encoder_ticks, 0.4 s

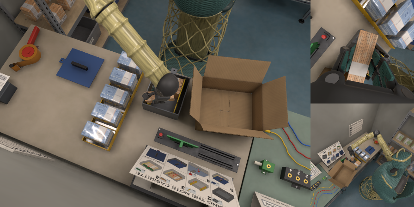R joints 115 15 53 98 116 73 131, 691 3 223, -14 -22 -97, -87 -43 22, 44. Torso joints 794. Base. Camera 1053 153 1207, -31 -14 -94, -37 93 -2
3354,2213,2647,3168,3366,2884,3536,44,794,0,0,2048

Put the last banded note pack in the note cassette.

3353,2200,2624,3186,3414,2859,3719,34,794,0,0,2048
